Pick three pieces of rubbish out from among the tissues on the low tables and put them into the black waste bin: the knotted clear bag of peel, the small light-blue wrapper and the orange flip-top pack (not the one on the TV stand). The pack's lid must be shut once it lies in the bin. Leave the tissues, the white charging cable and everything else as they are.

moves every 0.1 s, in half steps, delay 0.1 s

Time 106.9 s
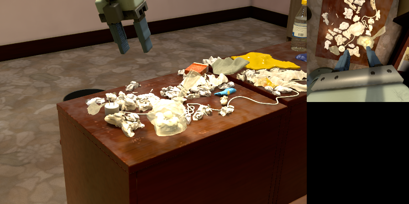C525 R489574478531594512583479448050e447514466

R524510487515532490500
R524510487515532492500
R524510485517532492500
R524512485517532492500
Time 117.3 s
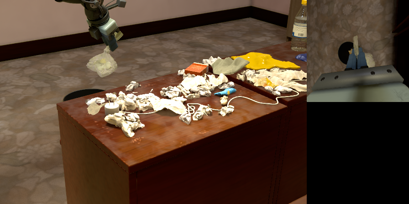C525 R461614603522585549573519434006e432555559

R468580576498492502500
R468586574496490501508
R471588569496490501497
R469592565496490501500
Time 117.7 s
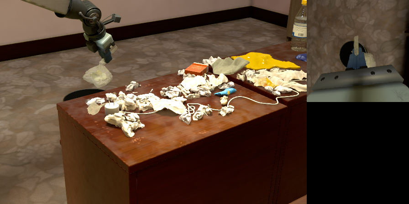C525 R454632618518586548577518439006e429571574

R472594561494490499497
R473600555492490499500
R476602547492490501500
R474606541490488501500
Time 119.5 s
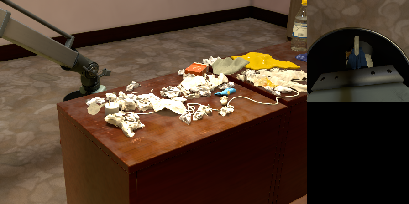C525 R442689636510594533590506456006e425621601

hold
hold
hold
hold
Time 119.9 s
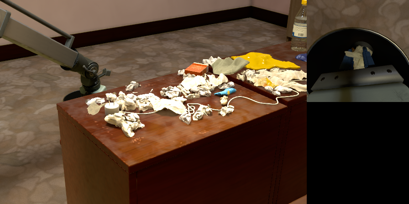C525 R442689636510594533590506456040e425621600

hold
hold
hold
R501478490500502498500
R501452478503504496500
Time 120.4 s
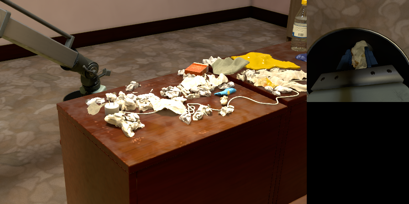C525 R442689636510594533590506456040e424620600

R503426464505506495500
R506414456505506493497
R513404449505506493500
R517402448505506493500
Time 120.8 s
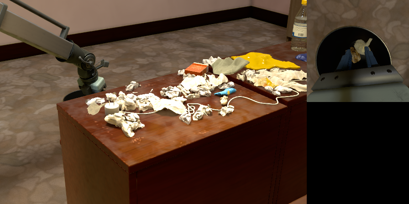C525 R444671627517592536588503452037e422604589

R524402445505508493500
R525408445505508493500
R532406442505508493500
R536412442505506493500
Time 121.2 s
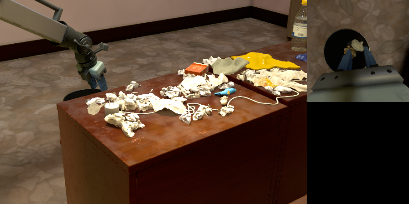C525 R448653617523590538585501448037e422586576

R538414441505506493500
R544412439503508492500
R547416438503508494500
R549420438503506494500
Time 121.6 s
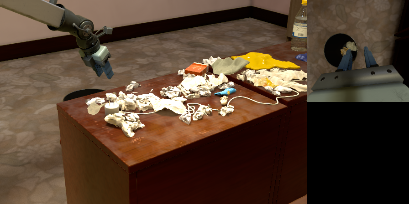C525 R458632602530587540582498443037e426571563

R551424436503506494500
R555426433503508494500
R558428431503508496500
R556434431503508496500
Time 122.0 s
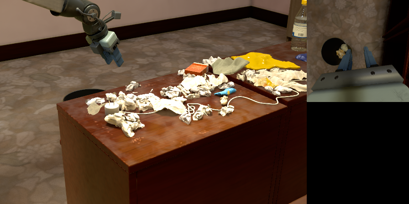C525 R469617588534585540579496439037e433557550

R560434427503508496500
R562438426500508498500
R565448424500508498500
R567452420500508498500
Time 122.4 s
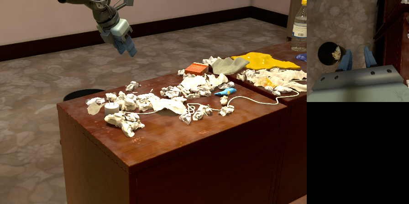C525 R481605575537584539576496435037e442546537

R567458418500508498500
R567462418500508500500
R570470414500510500500
R568478416500510500500
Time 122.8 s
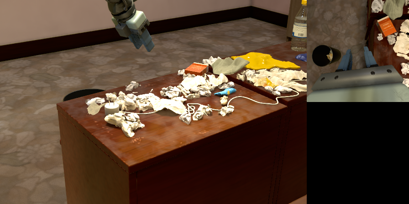C525 R495596558540584537572496431037e453539522

R570484412502510500500
R570490412502508502500
R572496413500508502500
R574500411500510502500
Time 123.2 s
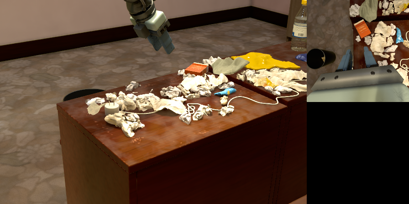C525 R510593539541584535568498426037e466537507

R570504412500510502500
R570508414500508502500
R570510414502508502500
R567510420502508502500
